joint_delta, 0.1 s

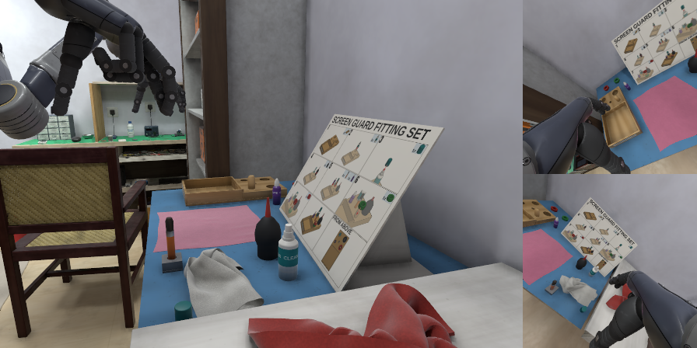R joints 83 64 -53 114 65 -97 12, 416 -379 301, 0 0 -100, 100 0 0, 96, tips 15 -12 123, 24 105 124, 6 106 125, -10 40 70, -21 39 64. L joints -55 60 52 108 -46 -98 -24, 504 111 282, 0 0 -100, -100 0 0, 96, tips 15 12 123, 23 -106 124, 6 -106 125, -10 -40 66, -21 -39 60. Torso joints 626. Base. Camera 433 -825 310, 35 91 -23, 93 -36 0

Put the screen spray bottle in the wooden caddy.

R499500499499499500500500t500500500i500500500m500500500r500500498l500500497 L501500500498500501500500t500500500i499500500m500500500r500500501l500500500 B502500500
